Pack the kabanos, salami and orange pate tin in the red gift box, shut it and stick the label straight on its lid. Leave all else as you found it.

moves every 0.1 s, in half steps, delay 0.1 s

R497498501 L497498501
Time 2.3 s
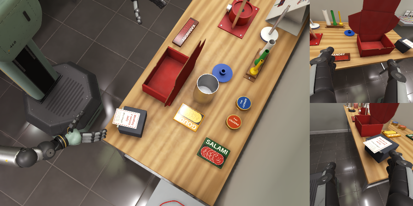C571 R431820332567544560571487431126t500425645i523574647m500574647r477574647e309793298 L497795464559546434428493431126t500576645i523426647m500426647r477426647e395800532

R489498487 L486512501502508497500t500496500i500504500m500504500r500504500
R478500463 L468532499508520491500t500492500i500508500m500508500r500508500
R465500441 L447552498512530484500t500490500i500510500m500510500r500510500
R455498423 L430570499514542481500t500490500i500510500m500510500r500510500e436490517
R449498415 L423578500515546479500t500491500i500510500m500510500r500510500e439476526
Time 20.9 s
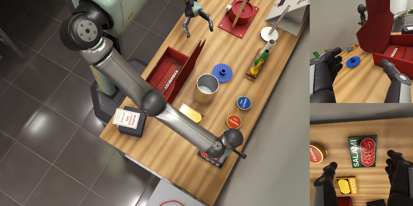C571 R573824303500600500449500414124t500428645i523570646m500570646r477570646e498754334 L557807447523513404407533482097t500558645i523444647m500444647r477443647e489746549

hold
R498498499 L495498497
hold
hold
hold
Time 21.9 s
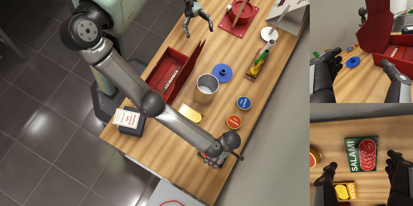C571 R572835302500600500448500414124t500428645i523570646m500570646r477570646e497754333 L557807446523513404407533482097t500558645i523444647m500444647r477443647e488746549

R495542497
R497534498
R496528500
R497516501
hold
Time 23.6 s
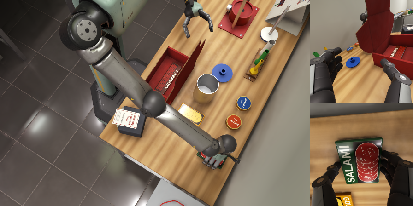C571 R572842301500600499448500415098t500439646i523555646m500555646r477555646e498753333 L556807446523513404407533482097t500558645i523444647m500444647r477443647e488746549

Rt500514501i500490501m500490501r500490501
Rm500490500r500490500
Rt500514500i500490500
hold
L504498498503500499500
R497496505t500511501i500492500m500493500r500493500 L529498494510502499500
R496484507t500508501i500494500m500494500r500494500 L557496488520506498500
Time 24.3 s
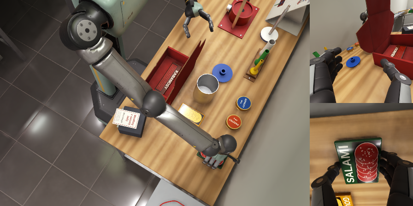C571 R572842301500600499448499414095t500440645i523553646m500553646r477552646e498753333 L559807446523516404407534484097t500558645i523444647m500444647r477443647e491746549

R496472502t500506501i500496500m500496500r500496500 L581494475529510499500
R491462499499502497500t500505501e486510496 L595492460534510498500
R477456500493500496500t500504501i500497501m500497501r500497501e465532500 L596490439534508498500
R463456499488500493500t500503501e448558515 L582490424533506499500
R455456496486500492500m500498500r500498500e444568534 L568486412529504499500
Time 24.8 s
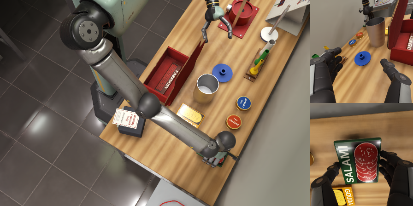C571 R567832301504600493448496415097t500437645i523552647m500552647r477552647e490762334 L585806430515546412407538504097t500558645i523444647m500444647r477443647e519750546

R456456494486500492500e452560544 L555484407523504500500
R463462496488500493500t500507501i500497500m500497500r500497500e464542536 L546486402522502502500
R472470497491500495500 L540486396520502503500
R483482497t500506501 L535488390517502503500
Rt500505501r500498500 L529490387516500505500
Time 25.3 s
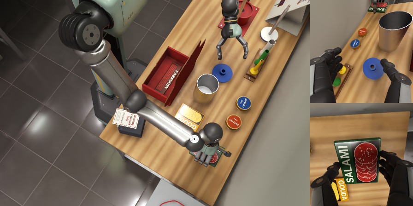C571 R560824300509598485447492415097t500438645i523552647m500552646r477552646e481773343 L595804405512560421407534512097t500558645i523444647m500444647r477443647e544761525

R498498499500500500500t500504501i500498500m500498500 L524492384515500507500
L519496385513500506500
L512504385512500507500
L507512385512500507500
L503522387511500509500
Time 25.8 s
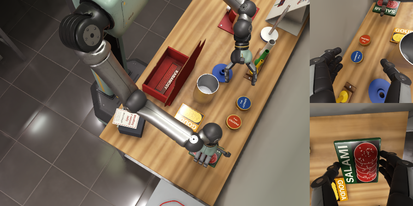C571 R560824300509598485447492415097t500437645i523552647m500552646r477552646e481773343 L600805374507570429405526516097t500558645i523444647m500444647r477443647e559766491

L500530392510500511500
L495542396511498513500
L493550404509498515500
L491554427506498513500
L495550455504498512500
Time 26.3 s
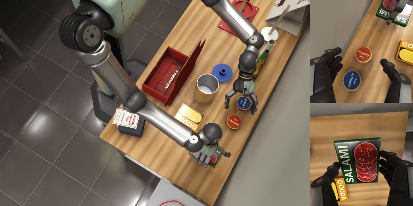C571 R560825300509598485447492415097t500437645i523552647m500552646r477552646e481773344 L599817347498576435402512517097t500558645i523444647m500444647r477443647e563763460

L498532480
L499510497
R498496503 L498500503500498500500
hold
hold
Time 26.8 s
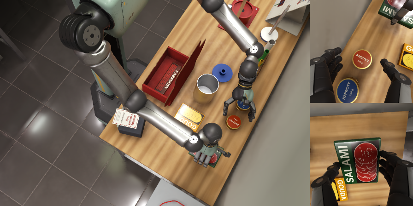C571 R560824300509598485447492415097t500437645i523552647m500552646r477552646e481773344 L599822344496577436402508517097t500558645i523444647m500444647r477443647e562762455

hold
hold
R498496503 L500496504
hold
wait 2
L497512498
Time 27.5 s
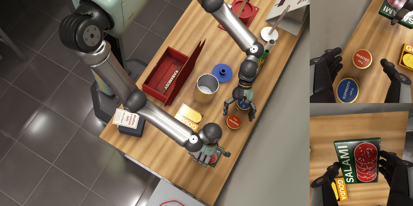C571 R560824300509598485447492415097t500437645i523552647m500552646r477552646e481773344 L599822344496577436402508517097t500558645i523444647m500444647r477443647e562762455

L495528492
L493544489
L494550487
L495546490
L497536493
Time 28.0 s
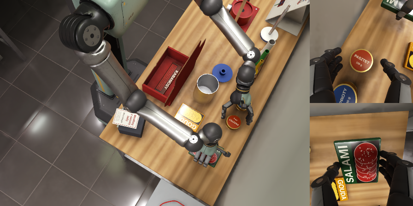C571 R560824300509598485447492415097t500437645i523552647m500552646r477552646e481773344 L598833341495577436402508517097t500558645i523444647m500444647r477443647e560762449

L496528495
L498524496
L498512499
hold
hold
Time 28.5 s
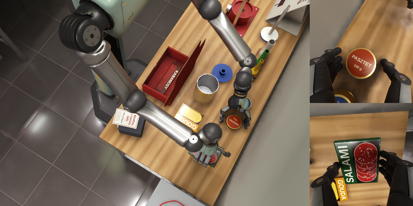C571 R560824300509598485447492415097t500437645i523552647m500552646r477552646e481773344 L598838339496577436402508517097t500558645i523444647m500444647r477443647e559761446

Lt500498500i500501500m500501500r500501500
Lt500494500i500505500m500505500r500504500
Lt500491500i500508500m500508500r500508500
Lt500489500i500511500m500511500r500511500
Li500511500m500511500r500512500
Lt500494500i500511500m500511500r500512500
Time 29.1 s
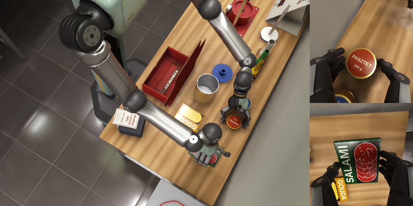C571 R560824300509598485447492415097t500437645i523552647m500552646r477552646e481773344 L598838339496577436402509517076t500548645i523454647m500455647r477450647e559762446

L496500502t500495500i500505500m500505500r500512500
Lt500495500i500504500m500499500r500505500
Lt500506500r500505500
Lr500505500
hold
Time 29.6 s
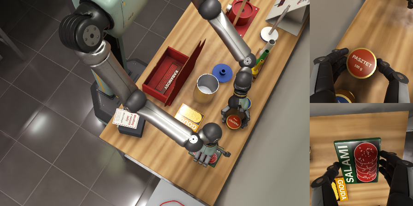C571 R560824300509598485447492415097t500437645i523552647m500552646r477552646e481773344 L598838339496577436402509516075t500549645i523461647m500456647r477455646e559762446

Li500501500
hold
Lr500505500
hold
Lt500494500i500502500m500502500r500502500
Lt500488500i500504500m500504500r500505501
Lt500484499i500507499m500507499r500508500
Lt500486499i500507499m500507499r500509500
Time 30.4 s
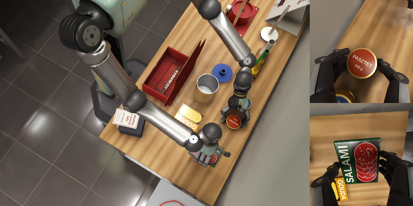C571 R560824300509598485447492415097t500437645i523552647m500552646r477552646e481773344 L598838339496577436402509516069t500544645i523465647m500458647r477456647e559762446

Lt500488498i500507499m500510499r500512499
Lt500489499i500506500m500514499
Lt500489499i500505500m500516499r500511500
Lm500517499
Lt500490499i500501500m500512499r500509500
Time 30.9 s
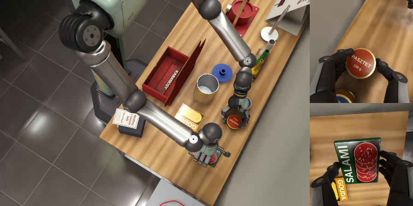C571 R560824300509598485447492415097t500437645i523552647m500552646r477552646e481773344 L598838339496577436402509516067t500542645i523474646m500457647r477459646e559762446

Lt500492499i500499500m500511499r500507500
L495498501t500494499i500498500m500510499
L493480503t500494500r500506500
L495456509501504498500i500498500m500511499r500505500
L502436534504518482500t500492499i500499500m500512499
L504432566506530466500t500489499i500501500m500512499r500505499e532498578
L505444592506530466500t500486498i500503499m500513499r500506499e528500599
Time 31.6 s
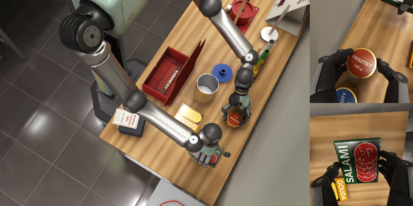C571 R560825300509598485447492415097t500437645i523552647m500552646r477552646e481773344 L598829344498579438405518525067t500543645i523472646m500458646r477461647e563763458

L503458607505522473500e516504608
L496472615503512480500t500487499i500501500
R499496502 L488478615499504486500t500489499m500510500r500505500
L477484615498498492500t500490500i500499501r500504500
L471486613496490495500t500491500
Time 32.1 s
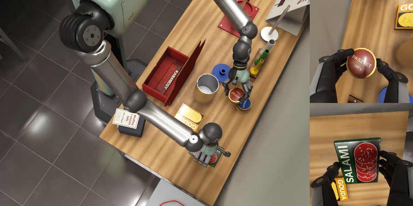C571 R560824300509598485447492415097t500437645i523552647m500552646r477552646e481773344 L598820374508580440415537538067t500543645i523474646m500458647r477461647e562765491

L467490611495482501500i500499501m500512499
L464492612492476505500t500491499i500499500
L466494613492468509500t500490499
L471494613490462513500t500489499i500501500m500512499
L475494614490456517500r500505500e450444608
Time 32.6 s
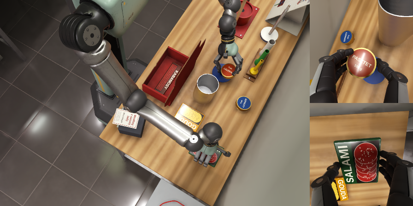C571 R560824300509598485447492415097t500437645i523552647m500552646r477552646e481773344 L590818405519577439408535516067t500543645i523472646m500458647r477461647e548759524

L480494617490450520500i500501500e455428601
L485492613489446522500
L486494611488442523500
L488496596490448520500
L492498575493460515500
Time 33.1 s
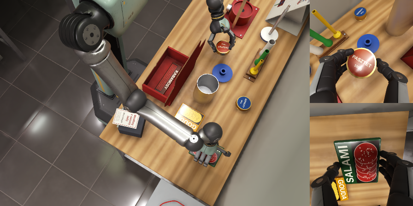C571 R560824300509598485447492415097t500437645i523552647m500552646r477552646e481773343 L586817438533576444408513462067t500543645i523473646m500458647r477461647e538736547

L494498541496478510500
Lt500491499i500499500r500504499
hold
hold
L497498501
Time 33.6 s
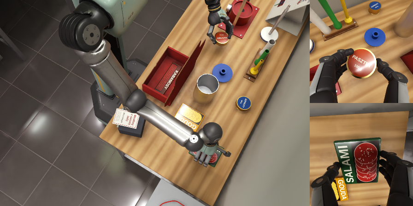C571 R560824300509598485447492415097t500437645i523552647m500552646r477552646e481772343 L586817443535577446412508453067t500543645i523473646m500458647r477461647e538731550

Lt500489499i500501500r500505500
hold
L496498500
hold
hold
hold
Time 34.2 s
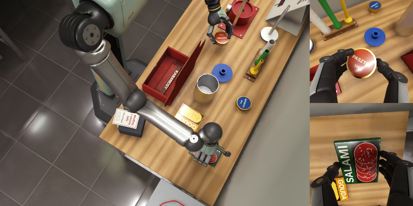C571 R560824300509598485447492415097t500437645i523552647m500552646r477552646e481773343 L586817443535577447412508453067t500543645i523473646m500458647r477461647e537732550

B497500500
B488497500
Lt500490499i500499500r500504499 B474493499
B460490499
Lt500491499 B450488499
Lt500490499 B444486499
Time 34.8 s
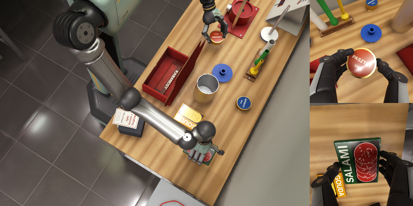C571 R547825304509598485447492415097t500437645i523552647m500552646r477552646e465773349 L574817447535577447412508454067t500543645i523473646m500458647r477461646e522731555

B441485499
Lt500489499 B441485499
Li500501500r500505500 B447487499
B455489499
B467492499
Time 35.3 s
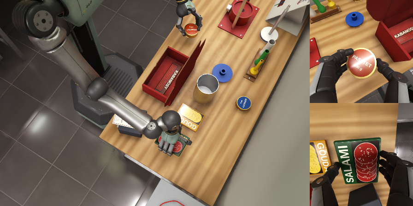C571 R516824314509598485447492416097t500437645i523552647m500552646r477552646e436772357 L543817456535577446412508454067t500543645i523473646m500458647r477461646e494732564

B478495499
hold
hold
B500500500
Re497504505 Lt500491500i500499500r500504500
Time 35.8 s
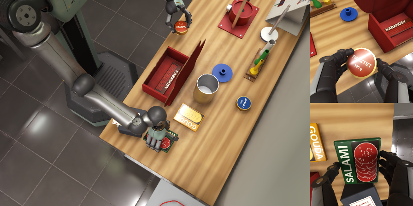C571 R509824316509598485447492416097t500437645i523552647m500552646r477552646e430772359 L536817458535577446412508454067t500543645i523473646m500458647r477461647e488732565

Re492510514
Re488514516 Lm500511499
Re489512514 Lt500489499m500512499
Re488510512 Lt500487498i500501499m500513498r500506499
Re489510510 Lt500486498i500502499
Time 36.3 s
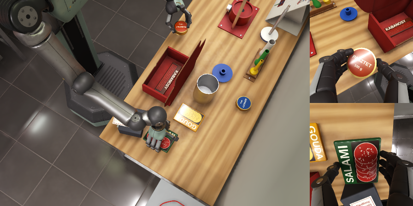C571 R508824316509598485447492416097t500437645i523552647m500552646r477552646e427776364 L535817459535577446412508454067t500543645i523473646m500458647r477461647e488732565

Re490508508
Lt500488499m500511499
Re491506506 Lt500489499i500499500m500510499r500505499
Lt500491499
hold
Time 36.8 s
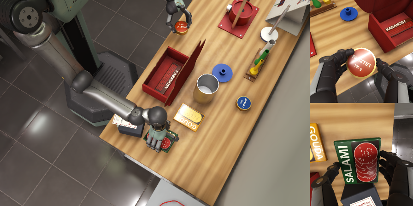C571 R508824316509598485447492416097t500437645i523552647m500552646r477552646e425778366 L536817459535577446412508454067t500543645i523474645m500458647r477461646e488732565

Re496502502 Li500499501m500512499r500505500
R491490499499500497500 Lt500490499
R474470505497500493500 Lm500513499
R455444512493500489500
R436428524492502483500
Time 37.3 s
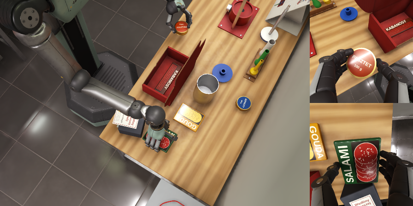C571 R505820317512598483447492416097t500437645i523552647m500552646r477552646e418781369 L536817459535577446412508454067t500543645i523473646m500458647r477461647e488732565

R428424538489502479500e418532539
R426436556489500479500e407528541 Lt500491499m500511499
R427456573493500481500
R432482588495500485500
R448504597496500491500
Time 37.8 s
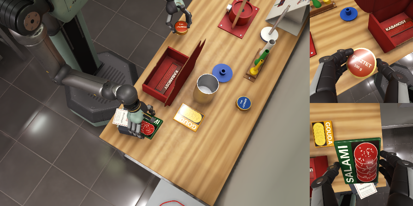C571 R487804332529592475445494417097t500437645i523552647m500552646r477552646e392788381 L536817459535577446412508454067t500543645i523473646m500458647r477461647e488732565

R472516603500500496500
R499518605504498500500
R525516604505498503500
R544508604507500504500
R558502601506500506500
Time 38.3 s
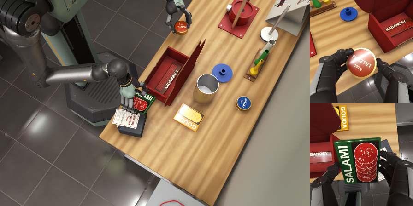C571 R487808363530592476446496416097t500437645i523552647m500552646r477552646e385786371 L536817459535577446412508454067t500543645i523473646m500458647r477461647e488732565

R567498597506498506500
R569496594507498507500
R570496589509498508500
R571496588509498508500
R567500578509498508500
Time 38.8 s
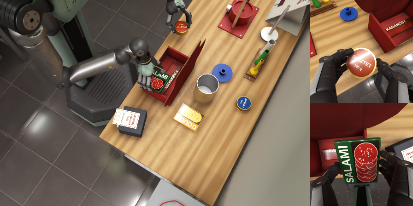C571 R505809386524595482447498416097t500437645i523552647m500552646r477552646e411785377 L536817459535577446412508454067t500543645i523473646m500458647r477461647e488732565

R556508565510498511500
R538510542510498511500
R516504519
hold
hold
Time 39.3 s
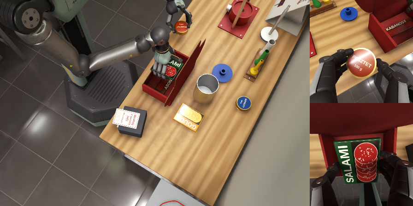C571 R516811398517598489448499415097t500437645i523552647m500552646r477552646e423782385 L536817459535577446412508454067t500543645i523473646m500458647r477461647e488732565

hold
hold
hold
hold
R497498498
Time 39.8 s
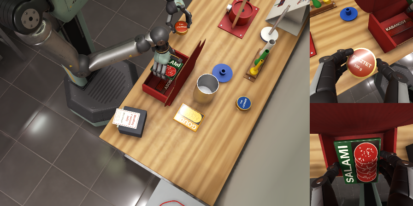C571 R516811398517598489448500415097t500437645i523552647m500552646r477552646e422782385 L536817459535577446412508454067t500543645i523473646m500458647r477461647e488732565

hold
hold
hold
R505514499
R513534498
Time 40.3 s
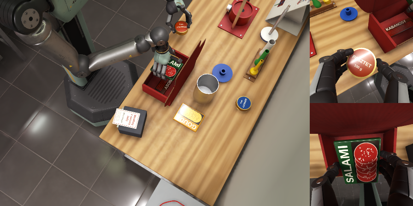C571 R516811398518598489448500415097t500437645i523552647m500552646r477552646e422782385 L536817459535577446412508454067t500543645i523473646m500458647r477461647e488732565

R510558499
R503574499
R497578498
R497572498501498498500
R497554501
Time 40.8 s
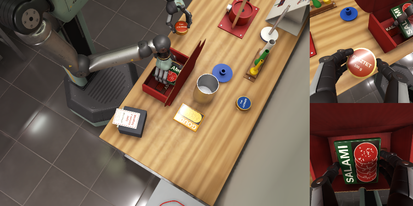C571 R518829398517598489448499415097t500437645i523552647m500552646r477552646e420783386 L536817459535577446412508454067t500543645i523473646m500458647r477461647e488732565

R497538501t500503500
R497518501t500501500i500499500m500499500r500499500
Rt500499500i500501500m500501500r500501500
R497500498
Rt500499500i500501500m500501500r500501500
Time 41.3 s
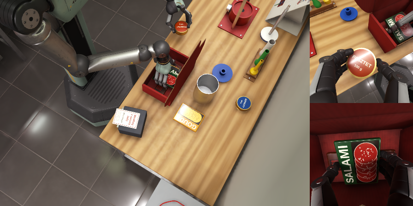C571 R518836398518598489448500414099t500436645i523553647m500553646r477553646e420783386 L536817459535577446412508454067t500543645i523473646m500458647r477461647e488732565

Rt500499500i500502500m500502500r500502500
Rt500497500i500504500m500504500r500505500
Rt500495500i500508500m500509500r500511500
Rt500497500i500509500m500509500r500514500
Rt500500501r500513500
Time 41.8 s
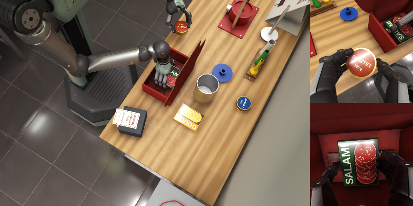C571 R518837398517598489448500414111t500432645i523560647m500561647r477562646e420783386 L536817459535577446412508454067t500543645i523473646m500458647r477461647e488732565

Rt500503500
hold
Rr500497500
Rr500495500
Rr500495500
Rr500496500
hold
R497494501r500497501
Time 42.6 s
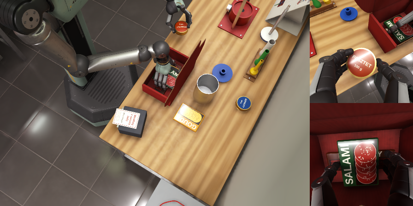C571 R518837398518598489448500414110t500435645i523563647m500563647r477564646e420783386 L536817459535577446412508454067t500543645i523473646m500458647r477461647e488732565

R497476501
R498452499r500500501
R498430499r500501500
R496416495499500497500t500502500i500499500m500498500r500499500 L496496495
R487416476494496480500t500505500i500495500m500494500r500495500 L496492476
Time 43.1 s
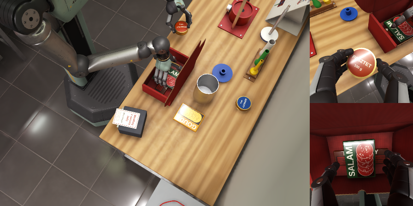C571 R518820397521597489449501414108t500436645i523563647m500562647r477562647e421783385 L536817458535577446412508454067t500543645i523473646m500458647r477461647e488732565

R474428451489492460500t500508500i500492500m500491500r500492500 L494488452
R456452422488488455500t500510500i500490500m500490500r500490500 L490482424
R448474398488488458500t500509500i500489500m500489500r500489500 L486480407
R448490389490486463500t500507500i500489500m500489500r500489500e366500451 L484484403500502500500
R452494386489484468500t500506500i500488500m500489500r500489500e370498491 L484488403
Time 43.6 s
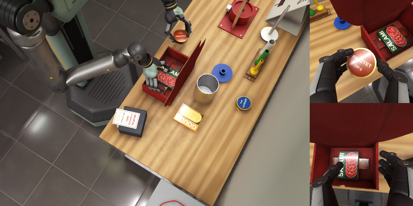C571 R508811376554583483459508409084t500446645i523549647m500548646r477548647e392785367 L533813438535577446411508454067t500543645i523473646m500458647r477461647e488752553

R458494388489484472500t500507500i500488500m500489500r500489500e391500529 L482490407
R460492382488484474500t500508500i500488500m500488500r500489500e413498531 L478492405
R464492382489482477500t500509500i500489500m500488500r500488500e440490494 L475492407
R469490378490478478500t500509500i500490500m500490500r500489500e458478453 L472490408
R482486376491472480500t500509500i500495500m500495500r500495500e476468424 L467490407500498500500
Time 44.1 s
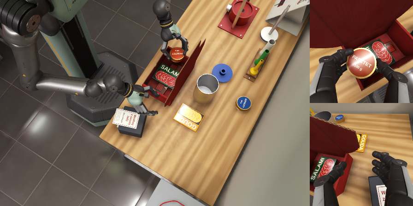C571 R499808345574566487478505403057t500456645i523532647m500531647r477532647e371783367 L528811413535577446411508455067t500543645i523473646m500458647r477461647e490771530

R499480380491464480500t500510500i500496500m500497500r500496500e499462406 L465492411
R539472406494454480500t500511500m500498500e544462398 L469504432500498500500
R573468439497448482500t500502500i500497500m500498500r500497500 L478514456
R583468476499454483500t500505499i500495499m500496499r500496499 L488512481
R571476503500468488500t500502500i500499500m500499500r500500499
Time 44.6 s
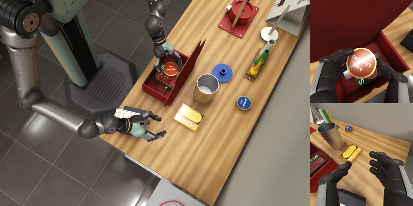C571 R510802323584552516519501402044t500466645i523527647m500527646r477527647e383773343 L521813396535577447412508453067t500543645i523473646m500458647r477461647e490776516

R541484513501484494500t500501500r500500499
Rt500506499i500499500m500498500r500499500
Rt500501500i500501500m500501500r500501500 L496496502500500500500
Rt500501500m500501500r500500501
R500500500t500501500r500502500
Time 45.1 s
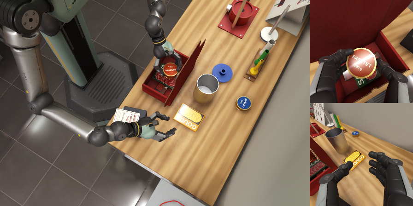C571 R516800324584550522525501403040t500470644i523527647m500527646r477527646e389772341 L521812396535577446412508454067t500543645i523473646m500458647r477461647e490776516

Ri500501500r500501500
hold
R500496504 L499498502
hold
R500498504
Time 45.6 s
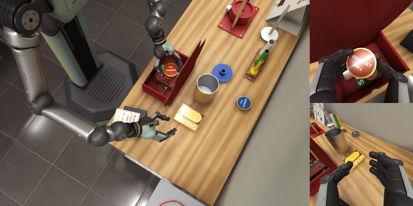C571 R516800325584550522525501403039t500470644i523528647m500527646r477528646e389772341 L521813396535577446412508453067t500543645i523473646m500458647r477461647e490776516

hold
hold
hold
L503518502
L508540502500502500500
L507560504e514492508
